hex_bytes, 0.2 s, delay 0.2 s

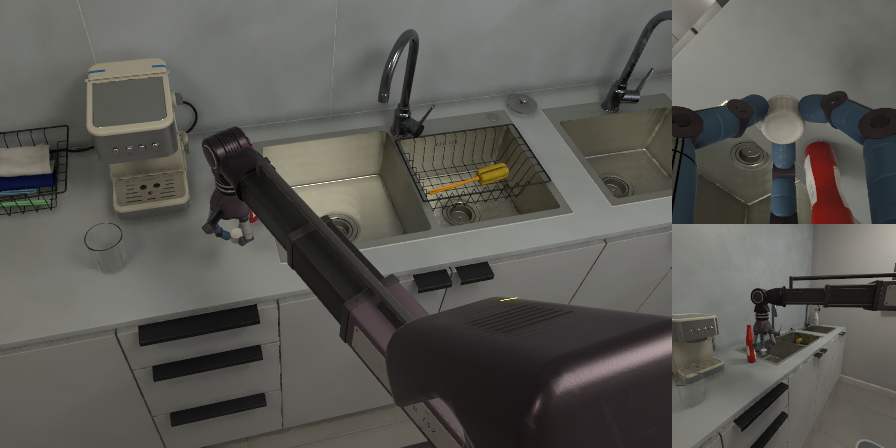R -160 1015 830, 0 100 0, -60 0 80, 25, tips 0 -21 146, 17 10 146, -18 10 146. Camera 1140, 4 76 65, 100 -5 0

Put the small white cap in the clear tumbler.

97E9088018027F49BDEDA800800800800800800800800800
